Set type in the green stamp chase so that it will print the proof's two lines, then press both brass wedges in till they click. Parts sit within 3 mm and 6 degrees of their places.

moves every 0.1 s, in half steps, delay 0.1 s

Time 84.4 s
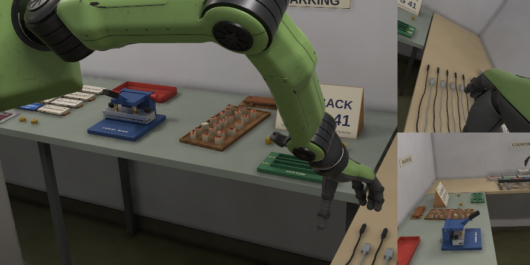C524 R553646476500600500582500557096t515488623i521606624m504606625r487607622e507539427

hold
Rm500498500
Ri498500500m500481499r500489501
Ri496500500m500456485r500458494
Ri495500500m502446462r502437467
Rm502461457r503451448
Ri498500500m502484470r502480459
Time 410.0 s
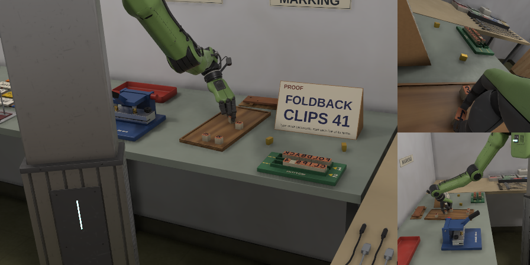C524 R513694718515599505532500405007t515531624i516563625m506543567r490540558e477625673

R508454494502490494500m500500497
R521452485502480494500m500501498r500501499
R539462471502464492500
R554474463503452490500
R557484457503446490500m500501499r500501499
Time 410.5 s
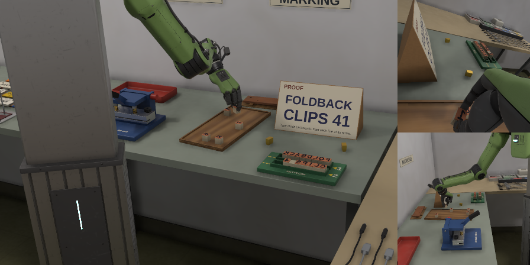C524 R521684713519597512553500415008t515531624i515563625m506544564r490542556e486626658

R553488458503444488500
R547494457503442488500
R541500455501442490500
R535508454500444492500
R529514454500448494500
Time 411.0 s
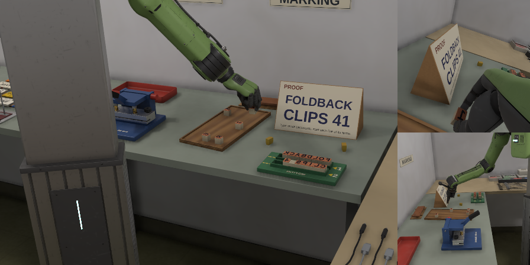C524 R532683702519595523588494453008t515531624i515563625m506545563r490543556e500617633

R521516460499458498500
R513514468498468499500
R507508483
R502502494500494500500
hold
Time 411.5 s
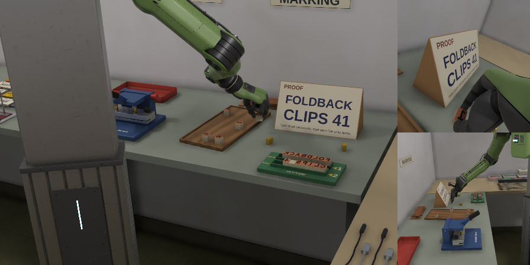C524 R535686696514596526597493475008t515531624i515563625m506545563r490543556e506609623

hold
hold
R500490500e500492500
R500474500e500476500
R500458500e502460501
R500446500e504450499
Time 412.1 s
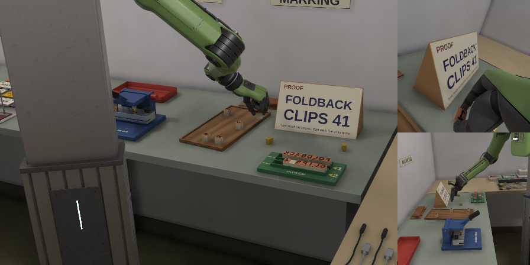C524 R535683696514596526597493475008t515531624i515563625m506545563r490543556e506607623

R500444500e504448499
R500446500e502450499
R500456500e500456500
R500468500e494464500
hold
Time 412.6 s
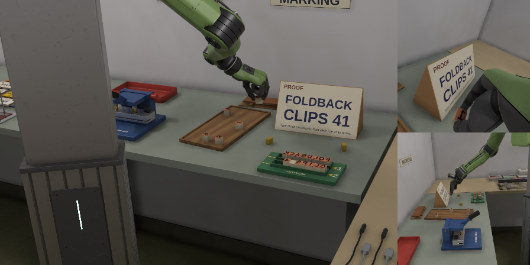C524 R535670696514595526597493475008t515531624i515563625m506545563r490543556e506594623

hold
hold
hold
hold
B500500498
B500500488
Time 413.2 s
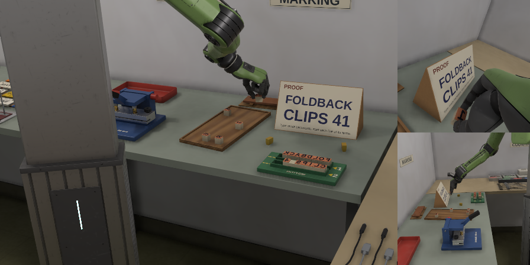C524 R535669696514596526597493475008t515531624i515563625m506545563r490543556e506592623

B500500472
R501498498 B500500460
R501500496 B500500462
B500500477
hold
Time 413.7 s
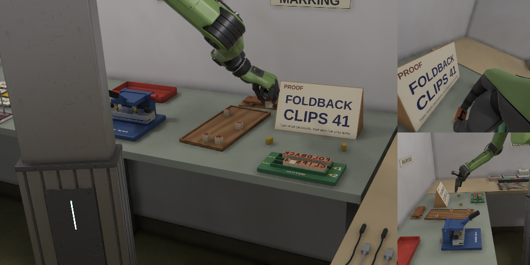C524 R543669681516596525593493465008t515531624i515563625m506545563r490543556e506592612

R497498505
hold
hold
hold
R507508489499490502500
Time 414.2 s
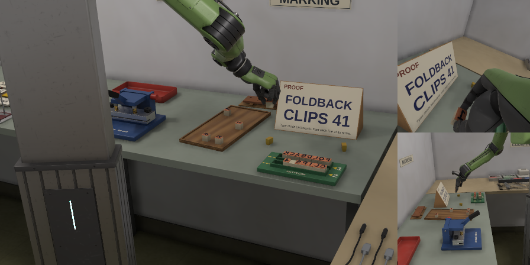C524 R543669681516596524593493465008t515531624i515563625m506545563r490543556e506592612

R514518479498478501500
R523526467495464503500
R526530457494456507500
R524530450494450509500
R520528447493448511500
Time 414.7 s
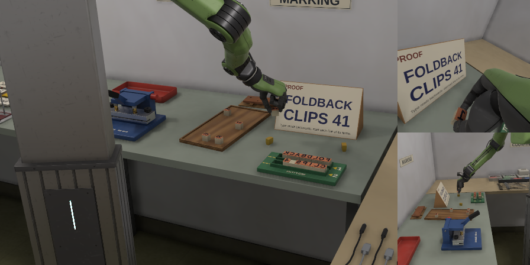C524 R548675673504597524600496496008t515531624i515563625m506545563r490543556e511582606

R516524446493448512500
R513520445493448512500
R509514442493448512500
R508510440494446513500
R505506435496446514500
